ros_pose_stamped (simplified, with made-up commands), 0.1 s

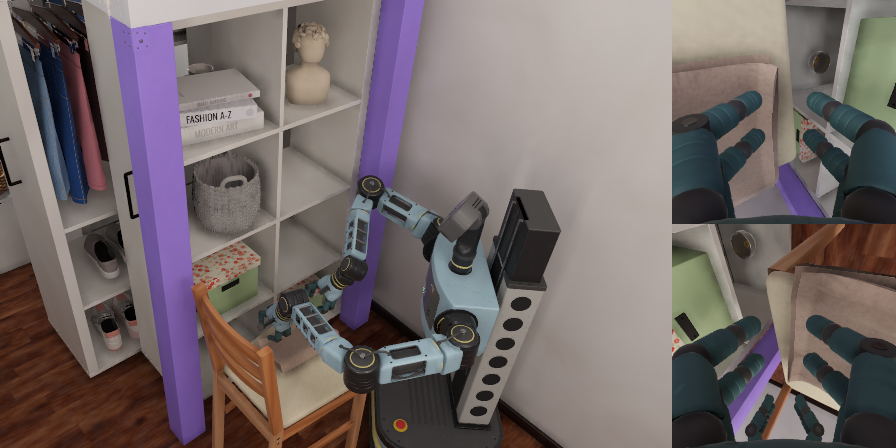R 466 -107 562, 53 -9 -84, -62 64 -46, 35, tips 18 -26 131, 19 25 131, -19 25 131, -19 -26 131. L 593 13 558, 32 -33 -89, 61 -64 46, 35, tips 18 26 131, 19 -25 131, -19 -25 131, -19 25 131. Camera 480 1270 1955, -3 -79 -61, -100 -2 9
right_pose: {position: {x: 0.4661, y: -0.1069, z: 0.5623}, orientation: {x: -0.395, y: 0.875, z: -0.158, w: 0.231}}
right_gripper: {position: 0.0352}
right_thumb: {thumb_x: 0.0182, thumb_y: -0.0259, thumb_z: 0.1310}
right_index: {index_x: 0.0186, index_y: 0.0255, index_z: 0.1311}
right_middle: {middle_x: -0.0186, middle_y: 0.0252, middle_z: 0.1308}
right_ring: {ring_x: -0.0186, ring_y: -0.0260, ring_z: 0.1307}
left_pose: {position: {x: 0.5930, y: 0.0126, z: 0.5580}, orientation: {x: 0.901, y: 0.362, z: 0.091, w: 0.219}}
left_gripper: {position: 0.0347}
left_thumb: {thumb_x: 0.0184, thumb_y: 0.0256, thumb_z: 0.1309}
left_index: {index_x: 0.0186, index_y: -0.0252, index_z: 0.1311}
left_middle: {middle_x: -0.0186, middle_y: -0.0249, middle_z: 0.1309}
left_ring: {ring_x: -0.0186, ring_y: 0.0254, ring_z: 0.1310}

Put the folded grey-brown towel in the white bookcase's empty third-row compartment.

right_pose: {position: {x: 0.4676, y: -0.1026, z: 0.5645}, orientation: {x: -0.401, y: 0.876, z: -0.139, w: 0.230}}
right_gripper: {position: 0.0395}
right_thumb: {thumb_x: 0.0182, thumb_y: -0.0299, thumb_z: 0.1310}
right_index: {index_x: 0.0186, index_y: 0.0295, index_z: 0.1311}
right_middle: {middle_x: -0.0186, middle_y: 0.0302, middle_z: 0.1308}
right_ring: {ring_x: -0.0186, ring_y: -0.0300, ring_z: 0.1308}
left_pose: {position: {x: 0.5854, y: 0.0226, z: 0.5613}, orientation: {x: 0.901, y: 0.362, z: 0.091, w: 0.219}}
left_gripper: {position: 0.0352}
left_thumb: {thumb_x: 0.0184, thumb_y: 0.0259, thumb_z: 0.1310}
left_index: {index_x: 0.0186, index_y: -0.0250, index_z: 0.1307}
left_middle: {middle_x: -0.0186, middle_y: -0.0253, middle_z: 0.1310}
left_ring: {ring_x: -0.0186, ring_y: 0.0251, ring_z: 0.1310}
